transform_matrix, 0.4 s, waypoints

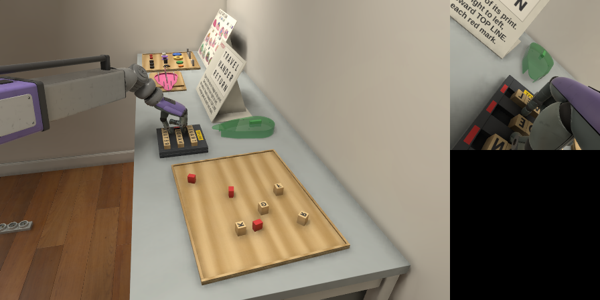R 730 418 861, 2 -2 -100, 93 -36 3, 11, tips 15 26 122, 15 71 123, 7 34 79, -8 30 72, -18 32 63. Base. Camera 329 -473 1385, 47 70 -53, 83 -55 1
matrix: 0.359 0.933 0.022 0.730 0.933 -0.358 -0.019 0.418 -0.010 0.027 -1.000 0.861; gripper: 0.011; thumb: 0.015 0.026 0.122; index: 0.015 0.071 0.123; middle: 0.007 0.034 0.079; ring: -0.008 0.030 0.072; little: -0.018 0.032 0.063
base: 0.000 0.000 0.000

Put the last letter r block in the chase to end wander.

matrix: 0.417 0.909 0.022 0.734 0.909 -0.417 -0.013 0.386 -0.003 0.026 -1.000 0.894; gripper: 0.014; thumb: 0.015 0.025 0.122; middle: 0.006 0.036 0.085; ring: -0.009 0.031 0.077; little: -0.018 0.032 0.069
